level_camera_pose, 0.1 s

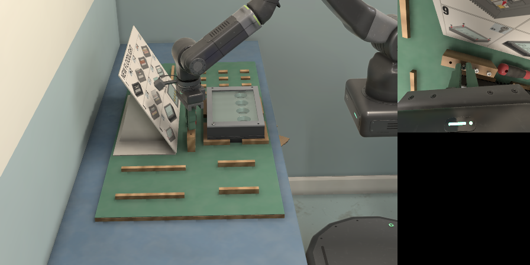R -48 851 1580, 1 100 0, -35 0 94, 9. Base. Camera 932, -1 49 87, 100 3 0
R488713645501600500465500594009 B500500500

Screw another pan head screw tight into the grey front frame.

R488711645501600500465500594000
